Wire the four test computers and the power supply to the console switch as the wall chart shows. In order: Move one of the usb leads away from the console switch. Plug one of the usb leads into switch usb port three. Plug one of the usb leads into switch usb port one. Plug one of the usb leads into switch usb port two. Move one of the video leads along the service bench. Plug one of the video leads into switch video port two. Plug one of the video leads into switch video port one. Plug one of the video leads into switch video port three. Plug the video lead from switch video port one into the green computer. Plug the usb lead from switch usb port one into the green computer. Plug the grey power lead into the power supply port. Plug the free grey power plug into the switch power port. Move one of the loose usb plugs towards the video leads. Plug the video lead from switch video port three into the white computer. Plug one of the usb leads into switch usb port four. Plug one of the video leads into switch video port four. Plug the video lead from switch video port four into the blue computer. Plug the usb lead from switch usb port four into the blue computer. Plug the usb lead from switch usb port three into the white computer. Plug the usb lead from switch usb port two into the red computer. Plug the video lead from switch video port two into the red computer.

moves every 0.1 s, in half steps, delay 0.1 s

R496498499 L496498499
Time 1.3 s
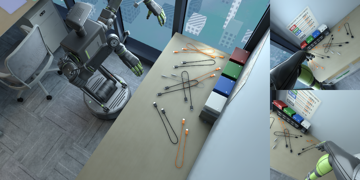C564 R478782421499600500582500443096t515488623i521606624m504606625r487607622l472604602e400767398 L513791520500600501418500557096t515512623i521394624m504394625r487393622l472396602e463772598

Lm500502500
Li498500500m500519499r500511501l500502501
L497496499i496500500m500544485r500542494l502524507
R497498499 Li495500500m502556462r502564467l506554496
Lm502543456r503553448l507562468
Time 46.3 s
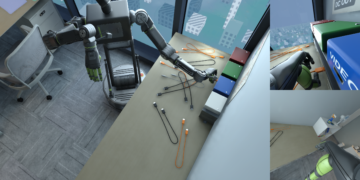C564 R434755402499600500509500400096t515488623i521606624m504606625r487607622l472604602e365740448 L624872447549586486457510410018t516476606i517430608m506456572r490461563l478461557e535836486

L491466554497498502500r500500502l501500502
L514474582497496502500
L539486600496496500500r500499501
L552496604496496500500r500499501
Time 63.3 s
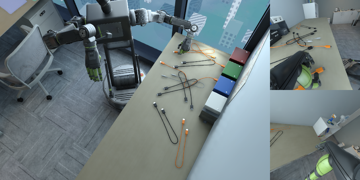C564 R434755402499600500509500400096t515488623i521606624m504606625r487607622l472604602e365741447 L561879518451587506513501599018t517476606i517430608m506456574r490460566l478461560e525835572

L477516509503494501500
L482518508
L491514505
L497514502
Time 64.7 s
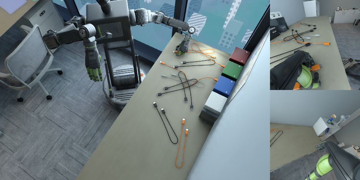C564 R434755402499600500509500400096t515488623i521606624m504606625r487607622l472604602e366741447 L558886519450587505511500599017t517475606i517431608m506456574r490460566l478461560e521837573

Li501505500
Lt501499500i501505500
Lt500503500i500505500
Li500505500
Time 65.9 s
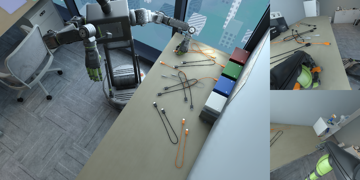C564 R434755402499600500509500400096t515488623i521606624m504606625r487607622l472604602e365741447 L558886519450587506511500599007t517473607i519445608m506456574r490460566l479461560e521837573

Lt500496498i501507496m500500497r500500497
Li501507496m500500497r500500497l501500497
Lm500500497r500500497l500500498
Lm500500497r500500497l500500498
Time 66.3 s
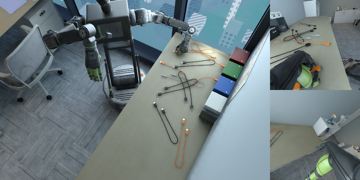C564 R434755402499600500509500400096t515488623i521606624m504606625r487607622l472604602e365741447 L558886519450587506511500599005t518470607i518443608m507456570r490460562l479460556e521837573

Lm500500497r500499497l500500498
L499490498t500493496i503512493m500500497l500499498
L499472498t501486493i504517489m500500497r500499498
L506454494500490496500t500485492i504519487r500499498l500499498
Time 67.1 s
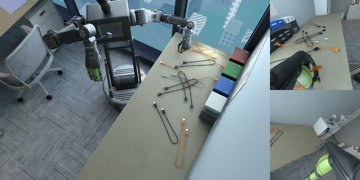C564 R434755402499600500509500400096t515488623i521606624m504606625r487607622l472604602e365741447 L563874514460591496488499599005t519469608i518443610m507455564r490458557l478459552e518836576

L540468469507444473500
L537472469511448475500
L534476471510450478500e487518487
L530478473510454482500e495520480
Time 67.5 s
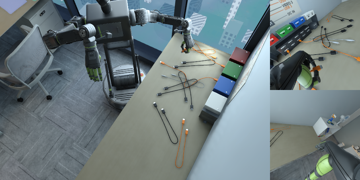C564 R433755402499600500509500400096t515488623i521606624m504606625r487607622l472604602e366741447 L572868507480598490449499586005t519469608i518443610m507455563r490458556l478458551e512838576

L528480476511458487500e505518476
L528482476509458488500
L528486476510458489500
L530488475509456492500
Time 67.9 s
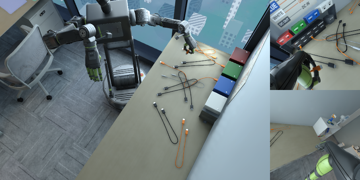C564 R434755402499600500509500400096t515488623i521606624m504606625r487607622l472604602e366740447 L579864502493599492424500565005t519469608i518443610m507455563r490458556l478458551e512842571

L531490474507454496500
L534492471505450497500
L537494469503446498500
L539498468499442498500
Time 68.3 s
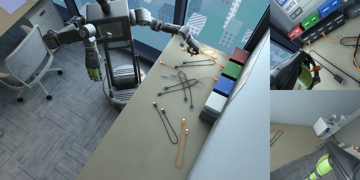C564 R434755402499600500509500400096t515488623i521606624m504606625r487607622l472604602e366741447 L587863496498600495406500534005t519469608i518443610m507455563r490458556l478458551e519846561

L541502467493440500500
L541506467487438498500
L541512467484438496500
L539516468483440494500
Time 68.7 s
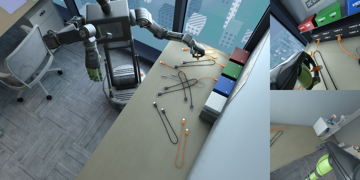C564 R434755402499600500509500400096t515488623i521606624m504606625r487607622l472604602e365741447 L597864488501599487401500489005t519469608i518443610m507455563r490458556l478458551e525851545

L537518469479444492500t499483488m500500499r499499499
L539520468476444487500
L539522468476444484500e494508431
L542524466480444482500e500502430
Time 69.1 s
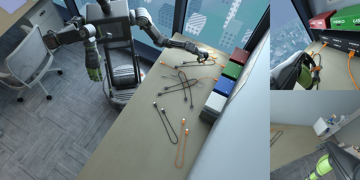C564 R434755402499600500509500400096t515488623i521606624m504606625r487607622l472604602e365741447 L607868480516595474415500448005t518469608i518443610m507455563r490457556l478458551e524854528

L546526464482446481500e504494425
L546524463485454483500
L543522467489464486500
L534516475494476490500
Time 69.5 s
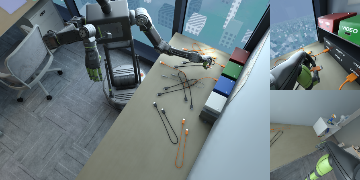C564 R434755402499600500509500400096t515488623i521606624m504606625r487607622l472604602e365740448 L618874472537589472440500420004t517469608i518443610m507455563r490457556l478458551e525853513

L520510486497488495500
L509504495
L503500501
L500498500
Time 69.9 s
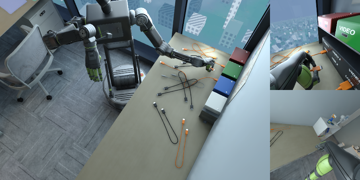C564 R434755402499600500509500400096t515488623i521606624m504606625r487607622l472604602e365741448 L623876469542587474446500416004t517468608i518443610m507455563r490457556l478458551e527850506

hold
hold
hold
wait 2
Lt500484489i505522483
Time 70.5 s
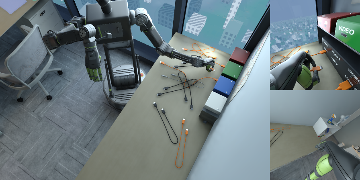C564 R434755402499600500509500400096t515488623i521606624m504606625r487607622l472604602e365741448 L623876469542587474446500416004t517468608i518443610m507455563r490457556l478458551e528850506

hold
L498496504
hold
hold
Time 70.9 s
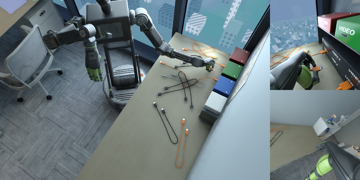C564 R434755402499600500509500400096t515488623i521606624m504606625r487607622l472604602e365741448 L623876469542587474446500416004t516468608i518443610m507455563r490457556l478458551e528850506

hold
L513500495499492498500
L527502486496486498500
L533502481495484496500
L531502482496486498500
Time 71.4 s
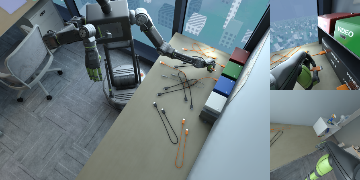C564 R433755402499600500509500400096t515488623i521606624m504606625r487607622l472604602e365741448 L626877468544586475451500413004t516468608i518443610m507455563r490457556l478458551e530848503

L526500485497492499500
L519496489
L512496493
L507494496
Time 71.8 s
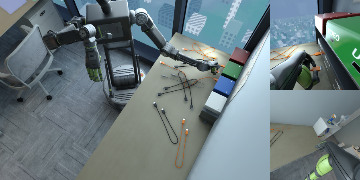C564 R434755402499600500509500400096t515488623i521606624m504606625r487607622l472604602e365741448 L632878464546586476457498410004t516468608i518443610m507455563r490457556l478458551e535842497

L503496498
hold
hold
hold
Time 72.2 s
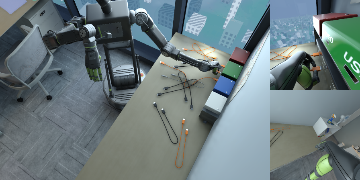C564 R434755402499600500509500400096t515488623i521606624m504606625r487607622l472604602e365741448 L634877463546585476457498410004t516468608i518443610m507455563r490457556l478458551e536840496

L502498499
L504498495
L505496497499498498500
L503496498
L503496498
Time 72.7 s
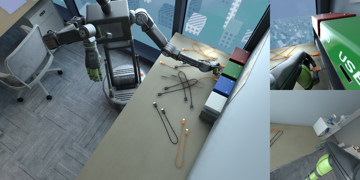C564 R434755402499600500509500400096t515488623i521606624m504606625r487607622l472604602e365741448 L635878462546585476457498410004t516468608i518443610m507455563r490457556l478458551e537839495

L505496497
hold
hold
hold
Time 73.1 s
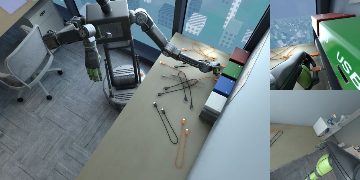C564 R433755402499600500509500400096t515488623i521606624m504606625r487607622l472604602e365740448 L635878462547585476457498410004t515468608i518443610m507455563r490457556l478458551e538838494

L503496498500496500500t503480487i506527477
L502496496500492500500t504479486i507528475
L506496494500492500500
L508496493500492500500
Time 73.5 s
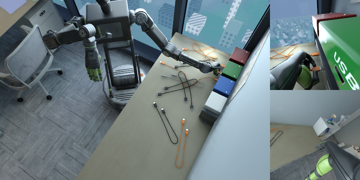C564 R433755402499600500509500400096t515488623i521606624m504606625r487607622l472604602e366740448 L635878462547585478461498408004t515468608i518443610m507455563r490457556l478458551e539837493

L511494491500490500500
L513494490499488498500
L514496489499492498500
L515496491500496500500
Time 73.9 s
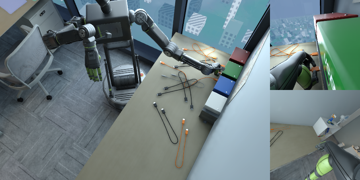C564 R433755402499600500509500400096t515488623i521606624m504606625r487607622l472604602e366741448 L637878460549585482468499405004t513467607i518442611m507455563r490457556l478458551e541832489

L514494492t507478485i507528478
L514496492
hold
L513496495
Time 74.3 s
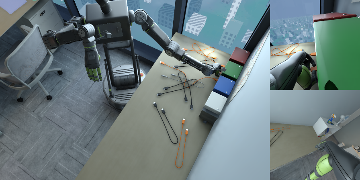C564 R433755402500600500510500400096t515488623i521606624m504606625r487607622l472604602e366741447 L638878460548586483469499405003t512465606i518440611m507455563r490457556l478458551e544827486

hold
hold
L508496498t507485491i506524484
L503496501t503495498i502509496
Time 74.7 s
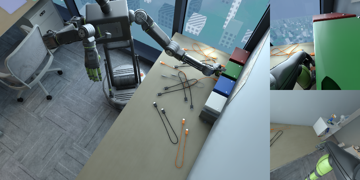C564 R433755402500600500510500400096t515488623i521606624m504606625r487607622l472604602e366741447 L638878460548586483469499405003t511465605i518440611m507455563r490457556l478458551e544827486

L503496501t500501500i500499500
Lt500504501i500497500
Lt500506501i499495499
Lt501513501i498486497m500501505r500502504l501502504
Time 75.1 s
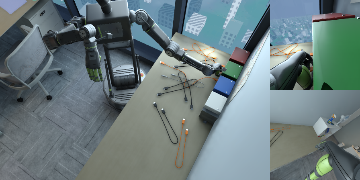C564 R434755402499600500509500400096t515488623i521606624m504606625r487607622l472604602e366741448 L638878459549586483469498405006t511467606i518438611m507455563r490457556l478458551e543828487

L493490504t504510501i499489497m500501506r500501504l500501503
L488486507t505506501i500494498m500500506r500502507l501502506
L486478511t505502500i500501499m500500506
L482470513t504500499m500500506r500500504l500500503
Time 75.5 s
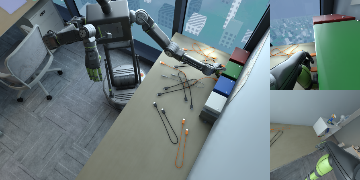C564 R433755402499600500509500400096t515488623i521606624m504606625r487607622l472604602e365741448 L637876460549586483469499405021t515478607i517427608m507456569r490459561l478460556e542830487

L475464517t501499499r500500502l500500502
L468464517r500500502l500500502
L458468508502506499500
L450472495502514499500r500500502
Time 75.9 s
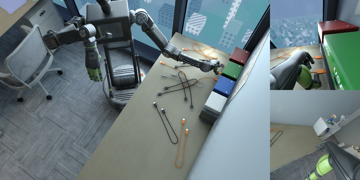C564 R434755402499600500509500400096t515488623i521606624m504606625r487607622l472604602e365740448 L632869463549586482468498405020t517477606i517429608m507456574r490459565l478461559e538837491

L436480475500526500500
L427488455500536500500
L414496437500546500500e448544526
L407500425500554500500e451538527
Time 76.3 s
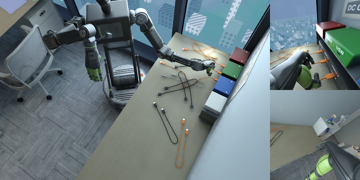C564 R433755402499600500509500400096t515488623i521606624m504606625r487607622l472604602e365741448 L617866455544585472448499414019t517477606i517429608m507456574r490459566l478461559e528846495

L404502420500558500500e454532525
L404502417500558500500e458524520
L403502416500558500500e466520518
L403502416500558500500e475514513
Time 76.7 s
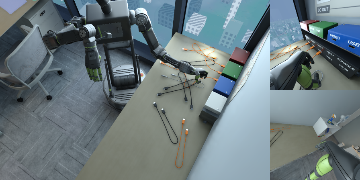C564 R434755402499600500509500400096t515488623i521606624m504606625r487607622l472604602e365740448 L596867437529586457418500443019t517477606i517429608m507456574r490459566l478461559e518854501

L403506416501558502500e481510511
L408510420501556502500
L416526429500550500500
L430542441498542501500
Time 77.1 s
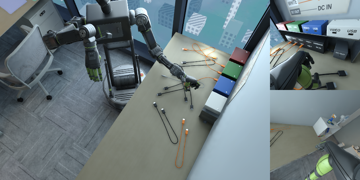C564 R434755402499600500509500400096t515488623i521606624m504606625r487607622l472604602e366740448 L575869419510586450402501482019t517477606i517429608m507456574r490459566l478461559e513856503

L456542466498526501500
L483530487500510500500
L496518498
L498508501
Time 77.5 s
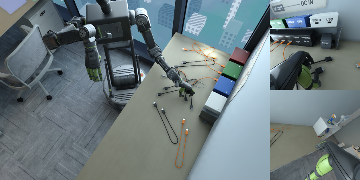C564 R434755402499600500509500400096t515488623i521606624m504606625r487607622l472604602e366740448 L567877412502586450400501498019t517477606i517429608m507456574r490459566l478461559e511857505

hold
hold
hold
L499504494
L497510488499498503500
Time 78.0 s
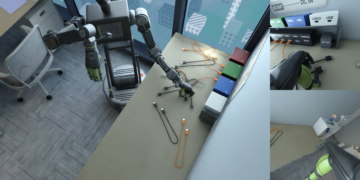C564 R434755402499600500509500400096t515488623i521606624m504606625r487607622l472604602e366740448 L567878412502586449400501498019t517477606i517429608m507456574r490459566l478461559e510857505

L496514489
L498512497500498500500
L498514501
L498516504
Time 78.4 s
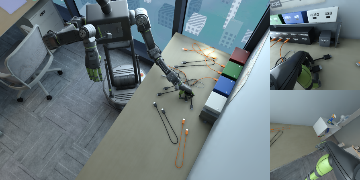C564 R434755402499600500509500400096t515488623i521606624m504606625r487607622l472604602e366740448 L567881410502586449400500496019t517477606i517429608m507456574r490459566l478461559e510857503

L498514504
L499508503
L498504501
hold
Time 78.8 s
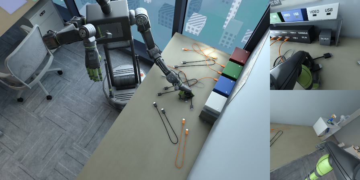C564 R433755402499600500509500400096t515488623i521606624m504606625r487607622l472604602e366740448 L567884410502586449400500496019t517477606i517429607m507456574r490459566l478461559e509857503

hold
L498498501503498501500t501496500i501505500
L497494502
L497492502501498502500t500496500
Lt500497500i500505500
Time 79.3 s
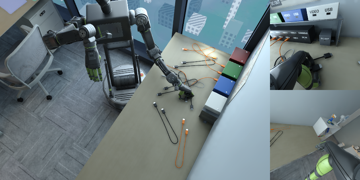C564 R434755402499600500509500400096t515488623i521606624m504606625r487607622l472604602e366741448 L567884410502587450400500495015t517474606i517432608m507456574r490459566l478461559e509857503

Li500505500
Lt500498500
Lt500498500i500505500
Lt500497500i500505500
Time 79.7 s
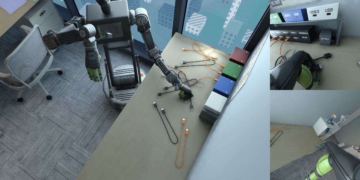C564 R434755402499600500509500400096t515488623i521606624m504606625r487607622l472604602e366740448 L567883410502587450400499495010t517471606i518437608m507456574r490459566l478461559e509857503

Lt500500499i500501500
Lt501497499i501503498m500500499r500500499l501500499
Lt501495498i501505497m500500497r500500497l501500497
Lt501493498i501507497
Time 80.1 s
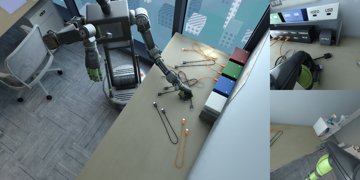C564 R434755402499600500509500400096t515488623i521606624m504606625r487607622l472604602e366740448 L567883410502587450400499495008t517471606i518439608m507456574r490459566l478461559e509857502

Lm500500497r500500497
Lt500492497i501509496m500500497r500500497l501500498
L496490505500506500500t501486493i503514492m500500497l500500498
L491482508500514500500t502482491i504518489m500500497r500500497l500499498e517500520
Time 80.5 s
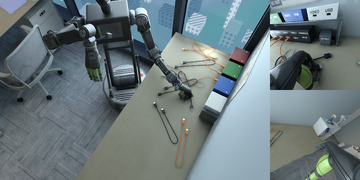C564 R434755402499600500509500400096t515488623i521606624m504606625r487607622l472604602e366740448 L567883410502587450400499495007t518469606i518439608m507456570r490460562l479461556e509857502

L484482512500528500500t502482490m500500497r500499497l500499498
L475486517500540500500t502481490i504519488m500500497l500499498
L473492521498546501500t501481490m500500497r500499497l500499498
L472496519498548501500m500500497l500499498
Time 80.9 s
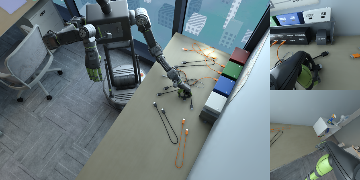C564 R434755402499600500509500400096t515488623i521606624m504606625r487607622l472604602e365740448 L563880412493587451401500514007t519469607i518439608m507456566r490459559l479460553e513857510

L473496521498548501500
L475494520498546501500m500499498r500499499l500499499
L476494522498544501500
L477490520498544501500
